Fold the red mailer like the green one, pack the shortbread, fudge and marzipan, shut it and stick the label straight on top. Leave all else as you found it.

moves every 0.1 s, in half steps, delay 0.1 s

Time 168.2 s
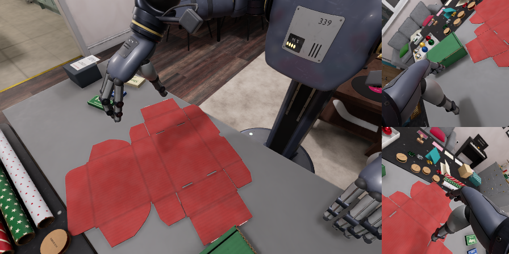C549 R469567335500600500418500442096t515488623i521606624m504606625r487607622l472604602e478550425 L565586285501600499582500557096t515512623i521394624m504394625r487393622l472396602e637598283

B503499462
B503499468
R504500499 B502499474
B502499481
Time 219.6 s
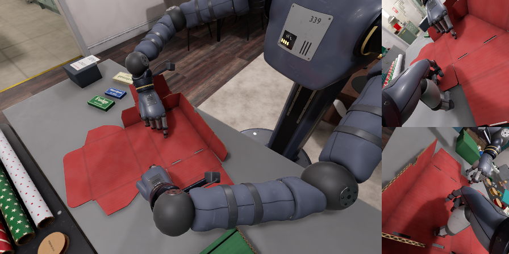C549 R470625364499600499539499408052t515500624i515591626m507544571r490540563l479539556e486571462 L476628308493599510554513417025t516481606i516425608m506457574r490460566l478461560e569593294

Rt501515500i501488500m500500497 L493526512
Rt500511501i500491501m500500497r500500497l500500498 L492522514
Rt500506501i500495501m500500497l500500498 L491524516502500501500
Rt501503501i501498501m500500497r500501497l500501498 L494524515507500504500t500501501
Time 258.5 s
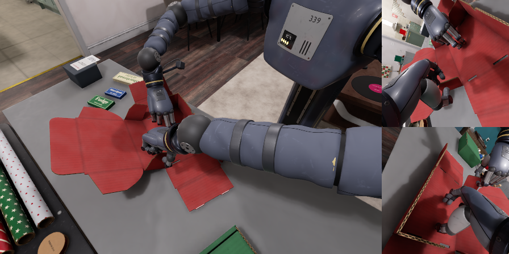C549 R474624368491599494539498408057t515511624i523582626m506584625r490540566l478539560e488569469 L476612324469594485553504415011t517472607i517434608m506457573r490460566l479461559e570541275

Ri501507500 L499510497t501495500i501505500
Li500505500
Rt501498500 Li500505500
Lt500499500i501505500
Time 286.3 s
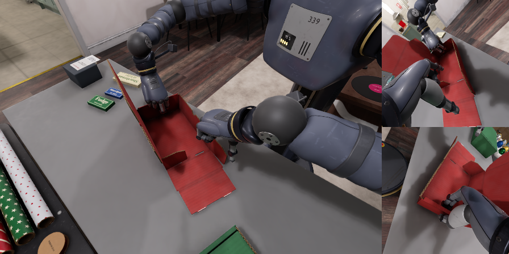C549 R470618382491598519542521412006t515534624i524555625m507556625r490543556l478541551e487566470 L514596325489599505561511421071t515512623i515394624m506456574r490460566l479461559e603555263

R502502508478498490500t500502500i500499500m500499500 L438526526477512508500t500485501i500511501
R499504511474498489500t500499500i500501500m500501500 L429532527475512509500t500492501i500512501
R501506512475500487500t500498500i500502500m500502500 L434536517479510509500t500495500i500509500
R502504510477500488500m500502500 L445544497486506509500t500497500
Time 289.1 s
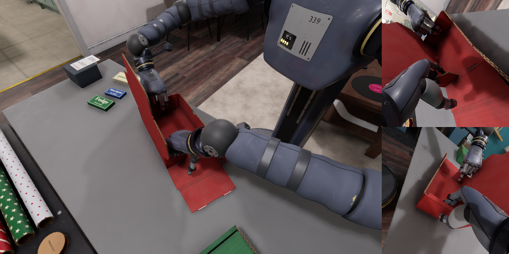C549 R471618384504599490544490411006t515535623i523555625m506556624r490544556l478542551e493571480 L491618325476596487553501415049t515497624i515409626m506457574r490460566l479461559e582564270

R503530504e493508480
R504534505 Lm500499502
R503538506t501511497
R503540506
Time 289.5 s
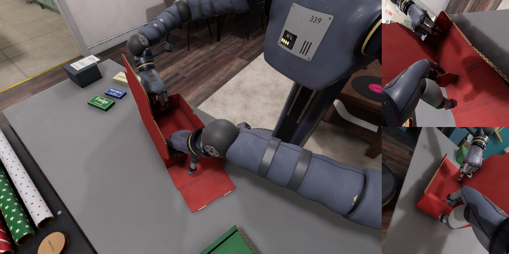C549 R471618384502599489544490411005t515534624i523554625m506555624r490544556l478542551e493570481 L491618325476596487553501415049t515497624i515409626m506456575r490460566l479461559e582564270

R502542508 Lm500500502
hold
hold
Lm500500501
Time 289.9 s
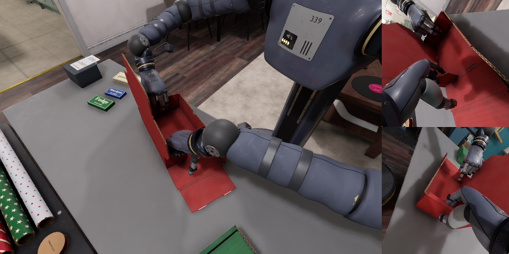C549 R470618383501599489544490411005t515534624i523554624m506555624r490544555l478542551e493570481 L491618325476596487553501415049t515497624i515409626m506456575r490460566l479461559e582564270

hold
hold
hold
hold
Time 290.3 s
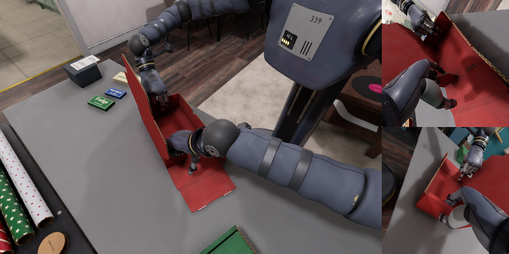C549 R470618383501599489544490411005t515534624i523554624m506555624r490544555l478542551e493570481 L491618325476596487553501415049t515497624i515409626m506456575r490460566l479461559e582564270

R504540509
hold
Lm500500501
hold
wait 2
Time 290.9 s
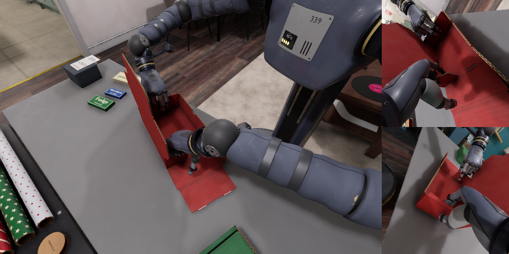C549 R470618383501599489544490411005t515534624i523554624m506555624r490544555l478542551e493570481 L491618325476596487553501415049t515497624i515409626m507457574r490460566l479461559e582564270

hold
hold
Lm499500501
hold
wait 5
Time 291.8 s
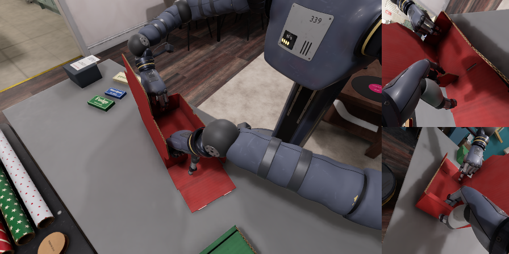C549 R470618383501599489544490411005t515534624i523554624m506555624r490544555l478542551e493570481 L491618325476596487553501415049t515497624i515409626m506457574r490460566l479461559e582564270

hold
hold
Lm500500502
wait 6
R505528507t501510497r500499500
R508516506t500505499i500499500m500499500
R507508504t500499500i500501500m500501500r500500501 Lm500499502
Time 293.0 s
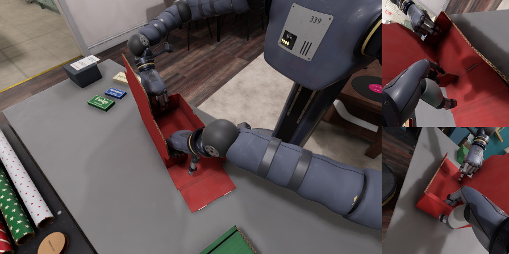C549 R471618384502600490544490411006t515534624i523554625m506555624r490544556l478542551e493570481 L491618326476596487553501415049t515497624i515409626m506457574r490460566l479461559e582564270

R507502504t501498500i500502500m500502500r500500501
R505496503t501497500i500503500m500503500r500501500
R504486502t501496500i500503500m500503500r500500499
R500464500t500491500i500511500m500511500r500499502l500499501
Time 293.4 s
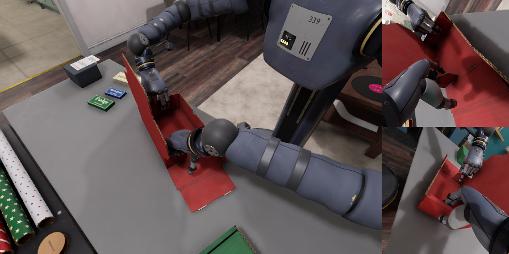C549 R472616384504599491544490411013t515531624i523559625m506559625r490544556l478542551e493569481 L491618326476596487552501415049t515497624i515409626m506457574r490460566l479461559e583564270

R500448500t500483501i500521500m500520500r500496504l501498505
R499442497t500479501i501529499m500524500r500496505l501499503
R500446491502500501500t500485500i500519499r500499504l501499505 L503512499
R503458477505502503500i500507500r500500504l500499504 L503484499
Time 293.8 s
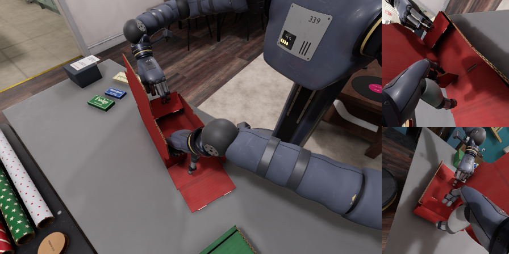C549 R471604383504600491544490410060t515510625i524586625m506584625r490540561l478540555e491565480 L491618326477596487552501415049t515497624i515409626m506456574r490460566l479461559e582564270

R506470463509504505500m500502501r500500504 L504454497
R509484453510504503500r500500502l501499502e471490437 L504430500
R513496450509504505500r500500502l501500501 L514430503501498498500m500500499
R513514455507504504500l501500501 L542452502503496495500
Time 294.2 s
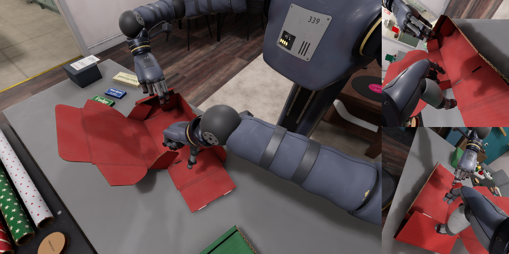C549 R473599374501600498541498409063t515508624i524586625m506586626r490541565l479539559e487563471 L492605325478597487553500415049t515497624i515409626m506456576r490460566l479461559e583558269

R514532462504504502500l500500501 L570474501505496491500e534484484
R514548469 L589490500506496489500e549490481
R514560478 L600498499508494489500e560496482
R508570489 L602502500508494489500
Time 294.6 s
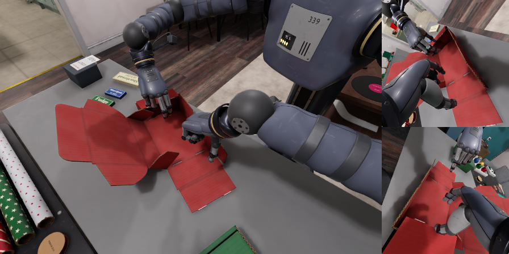C549 R475607366500600500539500408065t516506624i524586625m506586626r490541566l479539560e485566465 L510601325485598491556500417049t515497624i515409626m506456575r490460566l479461559e596554264

R504584500 L596508499506494489500
R502610505t498504501 L580524500505496491500
R491510500499500497500t498506501 L478506499500500500500
Rt498509501
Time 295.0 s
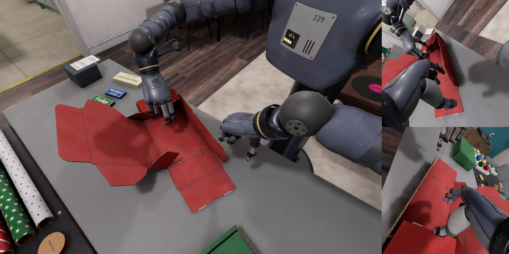C549 R477608365494600506538508408070t513501624i524586625m506586626r490541566l479539560e484566461 L524602325488599493559501419049t515497624i515409626m506456575r490460566l479461559e607555262

R482504504489500492500t502510501
Rt498512501
R497506501
Rt500499500
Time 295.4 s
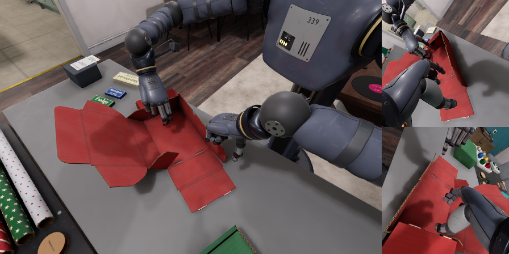C549 R474609365497600504538504408059t515511625i524586625m506586626r490541566l479539560e485567462 L519602325489599492558500419049t515497624i515409626m506456575r490460566l479461559e604555262

Rt500496500
hold
hold
hold
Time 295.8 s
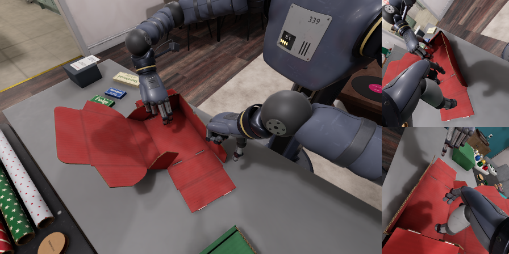C549 R474609365498600501538502408063t515508625i524586625m506586626r490541566l479539560e485567463 L519601325489599492558501419049t515497624i515409626m506456575r490460566l479461559e604554262

R517528493491498504500 L471502512498502504500t500497498i499505494
R527556487482498508500t501500500 L440500522498504508500t501491491i500511484
R520570488485498508500 L427500527498506508500t501488483i501511483e415506523
R511568492 L428502525498506508500i501509489e421502524
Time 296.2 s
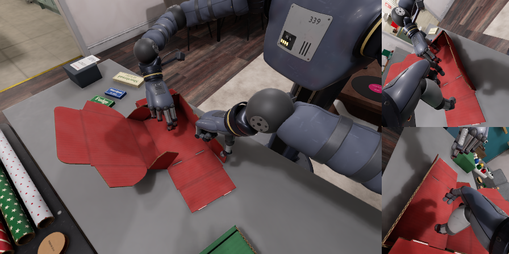C549 R478618362494599492540495408063t515508625i524586625m506586626r490541566l479539560e488573466 L508601328484598492556502417034t516488616i516421611m506456575r490460566l479461559e594555265

R507560495 L433506514497504510500t500491490i500503496e432512525
R506546497499500502500 L437508503496502512500t500497497i500503499e445514523
R504532502t499502500 L440512493493502512500t500496499i500503500
R502532505t499504500 L440518486492502514500t500499499i500503499m500500499
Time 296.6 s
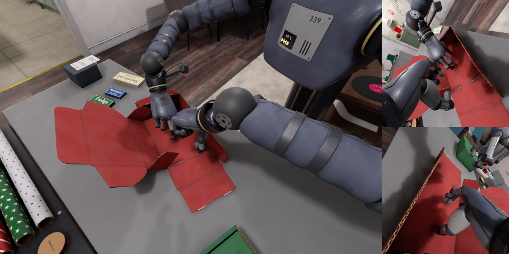C549 R479624361491599492540496408067t514504624i524586625m506586626r490541566l479539560e488576465 L494602329477597489553503416025t516481607i516426608m506456575r490460566l479461559e583556269

Rt501505500 L441524484493500512500t500493499i501507498m500500497r500499498l500499498
Rt501506500 L449526484493500510500t500499500i500502500m500500499r500499500l500499500
Rt500506501 L462528486494500506500t501496499i501505499m500501498r500500498l500500499
Rt500507501 L471532487498500504500t500502500i499497501m500500501r500500501l500500501
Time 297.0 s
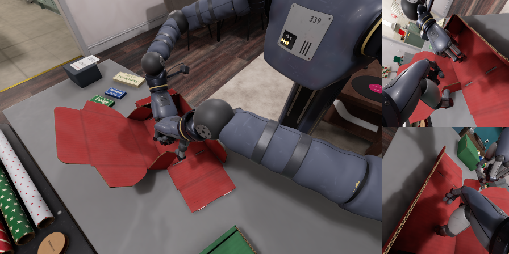C549 R478625361491599493539497408066t515505624i524586625m506586626r490541566l479539560e488575464 L483607326470594485553503415018t516477606i517430607m506456573r490459565l478461559e578559271

Ri500499500 L474536489
Rt501508501 L479536489t500503501
L487522495m500500501
Rt501509501
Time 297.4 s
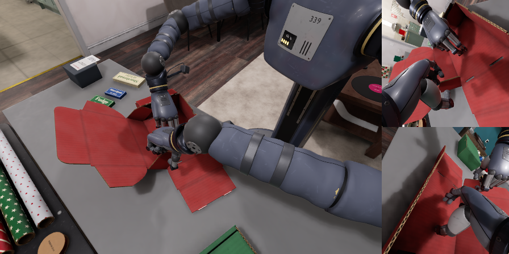C549 R478625361491599493539498408065t515505624i524585625m506586626r490541566l479539560e488575464 L478613323469594485553504415022t516479606i517427607m506456574r490459566l478461559e576562273

hold
Rt501509501
Rt501510501
L498506499
L500504500t501495500i501505500
Rt501511501 L503502504
L503502504i500505500
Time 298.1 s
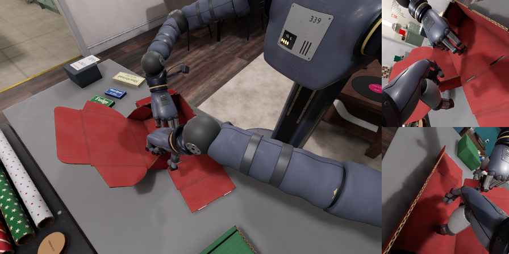C549 R478624361490599493539498408064t515506624i524585625m506586626r490541566l479539560e488575464 L479612324469594485553504415018t517477606i517430607m506456574r490459566l478461559e576562273

L501504503t500498500i500505500
Rt501511500 L499504502
Rt501512500 Lt500498500i501505500
Lt500497500i500505500
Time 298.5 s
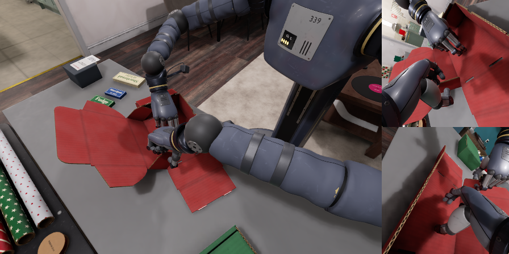C549 R478624361490599494539498408064t515507625i524585625m506586626r490541566l479539560e488575464 L479612324469594485553504415012t517474606i518435608m506456574r490459566l478461559e576562273

Lt500497500i500505500
R502530501 Lt500496500i500505500
Rt501512500 Li500505500
L503506504t500496500i500505500
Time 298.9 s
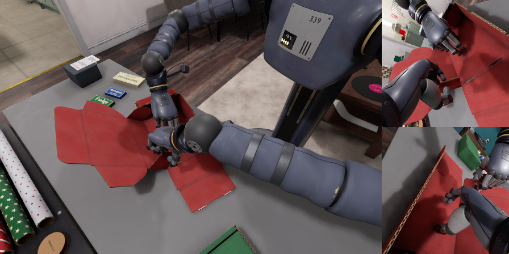C549 R478624361490599494539498408064t515507625i524585625m506586626r490541566l479539560e488575464 L479612324469594485553504415005t517469607i518441608m506456574r490459566l478461559e576562273

Rt501513499 L510510510t500496500i500505500
L517516514t500496500i501505500
L520518513t500499500i500503500
L520522513t501497497i501503497m500500499r500500499
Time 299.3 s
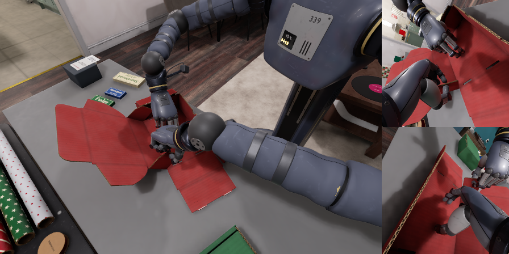C549 R478625361490599494539498408063t515507624i524585625m506586626r490541566l479539560e488575464 L482613326469594485553504415000t517466607i519447608m506456574r490459566l478461559e578563272

L519526510t502491494i502507494m500500497r500500497l501500498e498508504
Rt501514500 L518526509t503485491i503512491
L516526509t503485491m500500497r500500497l501500497
L514526508t503482491i501511494m500500497r500500497
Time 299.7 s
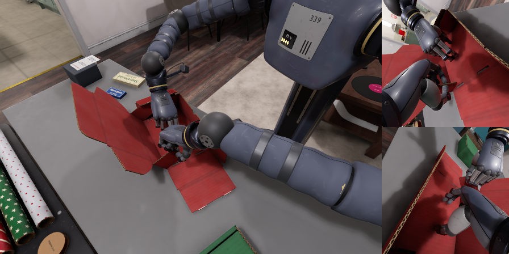C549 R478625361490599493539498408063t515507624i523585625m506586626r490541566l479539560e488575464 L486616329468593484553504415000t516465606i520451605m506454571r490459563l479461557e580564271

L512528507m500500497l501500498
L509528505t504482490m500500497r500500497l500500498
Rt501515500 L504526500i502511492l500500498
L501524498m500500498r500499497l500500498
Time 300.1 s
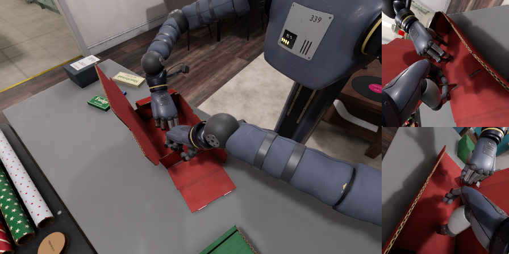C549 R478625362490599493539498408063t515507624i523585625m506586626r490541566l479539560e488575464 L489619330468593484553504415000t516465607i520452605m506452568r490460560l479460555e581566271

Rt501515501 L499524497
Lm500501499r500499498l500499498
hold
Rt502515500
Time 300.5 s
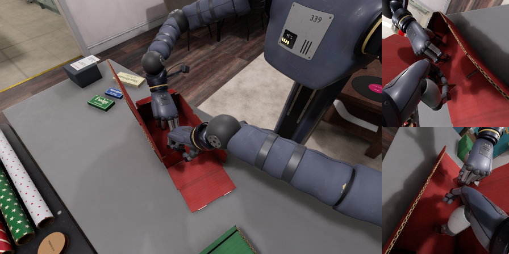C549 R478624362490599493539498408063t514508625i524585625m506586626r490541566l479539560e488575464 L489620331468593484553504415000t516465607i520451605m506451566r490459557l478460552e581566271

Lr500499499l500499499
hold
Rt501505500i500499500m500499500 L497518494
Rt501511499i500494500m500494499r500500499l500500499 L500518496
Rt502521498i499489500m500489498r500500497l501500497 L503520499
Rt502529496i499487499m500487497 L504518500
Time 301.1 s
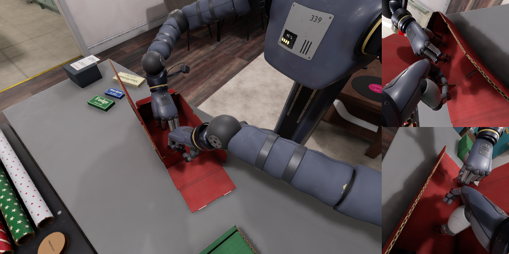C549 R478625361490599493539498408061t514506624i524582625m506582625r490541565l479539559e488575464 L490621331468593484553503415000t516465607i520452605m506451566r490458556l478459551e582567271

R501516503t502523498i500492499m500494499r500500497l501501497 L504516500
R502494501t501513500i500501500m500503501r500500497l501500497 L506514501
R501460498t501500501i501507501m500508502l500500498 L506512501
R499420502t500486502i501509501m500509502r499501503l500500504e488470493
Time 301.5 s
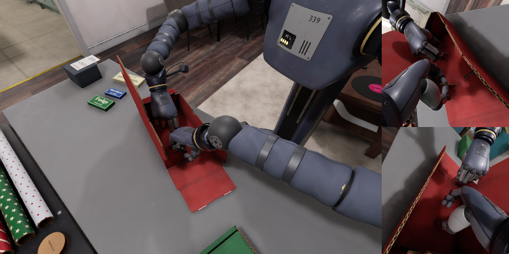C549 R478623362492599493540496408038t515523623i523576625m506576624r490541561l479539555e488574465 L491622331468594484553503415000t516465607i520452605m506451565r490458556l478459551e583567271

R499408511495500497500t500489500l499501504e486460497
R499444511t500493500m500503500e493482496
R500484504r500500502l500500501e496500486
hold
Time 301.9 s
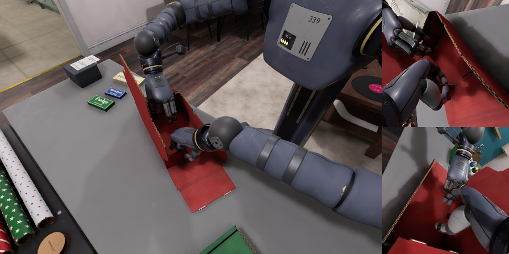C549 R478608363493599490540493408057t515511624i524583626m506583625r490541564l478540559e487568467 L491622331468594484553503415000t516465607i520452606m506451565r490458556l478459551e583567271

hold
R504502502r500499501 L504500502500500500500
hold
R502500501
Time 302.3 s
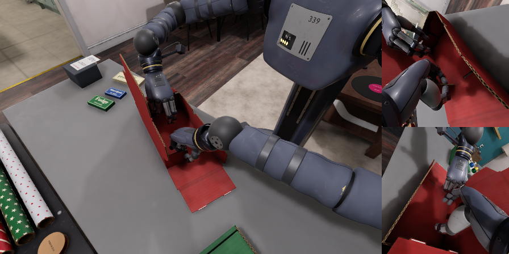C549 R478608363494599490540493408058t515510625i524583626m506583625r490541566l478540559e487568467 L491622331468593484552503415000t516465607i520451606m506451566r490458556l478459551e582567271

L504504502
hold
hold
R500482504502500501500 L504508502
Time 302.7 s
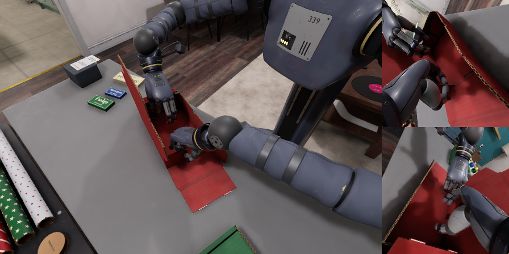C549 R477608363494599490540493408058t515510625i524583626m506583625r490540566l478540559e487568467 L491622331469594484552503415000t516465607i520451606m506451566r490458556l478459551e582567271

R496456512504500500500 L504516500503498499500
R486444534497500494500 L505516498
R474450561483498484500 L504514497
R464472580476496481500
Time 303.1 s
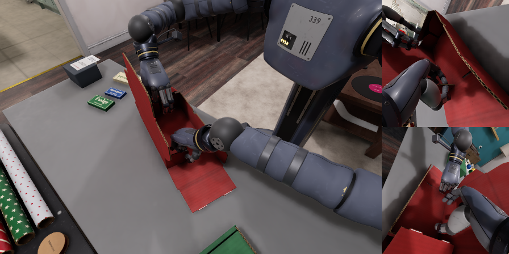C549 R475597370499599486540487409058t515510625i524583626m506583625r490540566l478540559e488565474 L491623331468594485553504415000t516465607i520452605m506451565r490458556l478459551e583568271

R455494587474494481500 Lm500502500r499499499
R455510587475494482500
R456518586476494481500e520514527
R465526570475494482500e511520508
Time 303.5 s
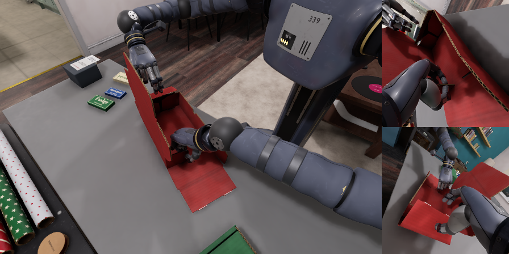C549 R465597388513594467540465416058t515510625i524583626m506583625r490540566l478540559e496567487 L491623331468594484553504415000t516465607i520452605m506451565r490457556l478459551e583568271

R474536549475496484500
R489546524472498485500
R503554499470498484500
R511546479475500487500
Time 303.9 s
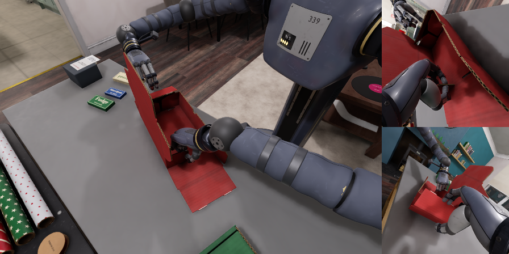C549 R462605394525582448536443427058t515510625i524583626m506583625r490540566l478540559e499575488 L491623331468594484553504415000t516465607i520452605m506451565r490457556l478459551e583568271

R518530467484500491500
R524514460491500495500
R524506459
R524502460
